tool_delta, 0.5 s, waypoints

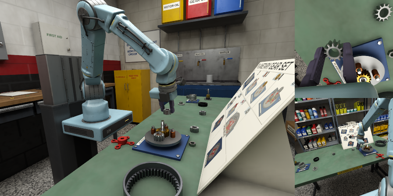R 90 166 575, 17 95 25, 81 0 -58, 32. Camera 256, -1 20 98, 100 3 0

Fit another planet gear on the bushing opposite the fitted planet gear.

R429533477502499491468
